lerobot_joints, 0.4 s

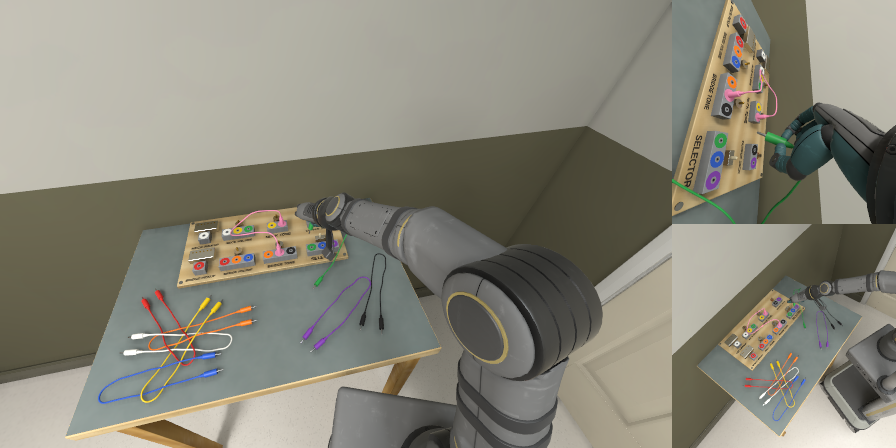R joints -20 15 13 107 42 7 -88, 503 299 159, 52 -4 -85, 31 94 14, 0, tips 15 30 90, 15 50 91, 5 37 53. Torso joints 540. Base. Camera 19 171 654, 69 10 -71, 15 -99 0
{"j1.pos": -20.3, "j2.pos": 15.0, "j3.pos": 13.2, "j4.pos": 107.2, "j5.pos": 41.6, "j6.pos": 6.9, "j7.pos": -87.9, "grip.pos": 0, "thumb_x.pos": 14.8, "thumb_y.pos": 30.5, "thumb_z.pos": 90.0, "index_x.pos": 15.2, "index_y.pos": 49.5, "index_z.pos": 91.2, "middle_x.pos": 5.5, "middle_y.pos": 37.3, "middle_z.pos": 52.8, "t1.pos": 539.9, "forward.pos": 0.0, "left.pos": 0.0, "turn_left.pos": 0.0}

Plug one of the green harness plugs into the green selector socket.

{"j1.pos": -8.0, "j2.pos": 29.2, "j3.pos": 33.5, "j4.pos": 112.5, "j5.pos": 25.5, "j6.pos": -27.7, "j7.pos": -96.1, "grip.pos": 0, "thumb_x.pos": 15.2, "thumb_y.pos": 37.9, "thumb_z.pos": 87.0, "index_x.pos": 16.2, "index_y.pos": 43.6, "index_z.pos": 88.1, "middle_x.pos": 5.5, "middle_y.pos": 38.3, "middle_z.pos": 52.8, "t1.pos": 540.1, "forward.pos": -0.1, "left.pos": 0.0, "turn_left.pos": 0.0}
